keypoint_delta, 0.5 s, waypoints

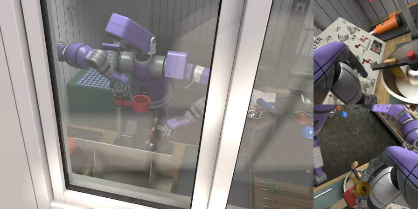R -146 768 1365, -3 100 1, 95 2 30, 23, tips 15 27 124, 24 65 126, 7 65 125, -10 42 56. L 101 928 1239, -25 97 -7, 92 26 29, 23, tips 15 -20 124, 15 -73 125, 7 -44 74, -10 -40 66. Base. Camera 1087, 2 51 86, 100 -5 0

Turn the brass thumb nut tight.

R499500503522500529482500467t502519494i499490497m499490496r500500500 L500500501504502500496500498t500500500i500499500m500500500r500500500 B500500500
